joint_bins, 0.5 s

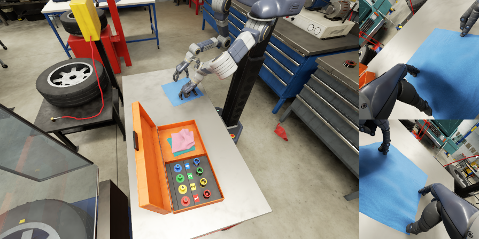R joints -28 -17 8 108 -4 -53 11, 374 -115 14, 1 0 -100, 98 20 1, 93, tips 17 -6 124, 23 102 126, 7 103 126, -10 41 66, -21 39 59. L joints 32 76 -136 105 24 -54 104, 383 110 23, -16 2 -99, -98 12 16, 95, tips 15 9 124, 24 -104 125, 7 -98 125, -10 -41 66, -22 -39 59. Torso joints 678. Base. Camera 660 937 817, -15 -62 -77, -97 25 -1

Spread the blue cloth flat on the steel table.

128 128 128 128 128 128 128 249 128 128 128 128 129 128 128 129 127 128 128 128 128 128 128 126 131 132 119 138 135 120 255 128 128 128 128 128 128 127 124 128 128 128 128 128 128 128 128 128 128 128
